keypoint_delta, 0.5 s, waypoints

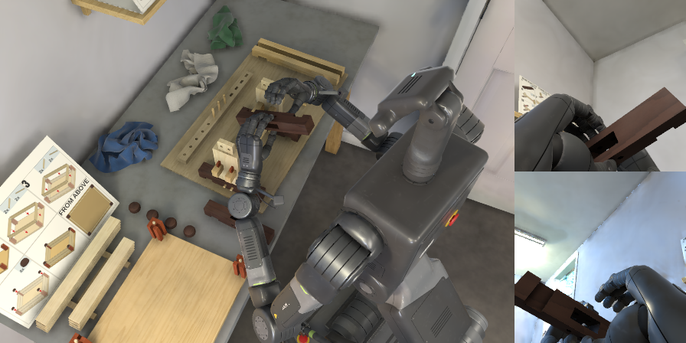R 38 934 824, -48 1 -88, -34 -92 18, 46, tips 15 17 125, 20 77 125, 4 77 125, -12 78 121, -28 80 109. L 7 932 767, 48 0 88, 31 94 -17, 31, tips 14 -24 124, 21 -69 125, 3 -69 125, -13 -69 122, -27 -65 109. Base. Camera 1223, -3 83 55, 100 3 0

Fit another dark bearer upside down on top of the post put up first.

R497500496498496501501504499t500500500i500500500m500501500r500500500l500501500 L500500500496486503505513498t500476493i500514496m500506498r501504499l500500500 B500500500
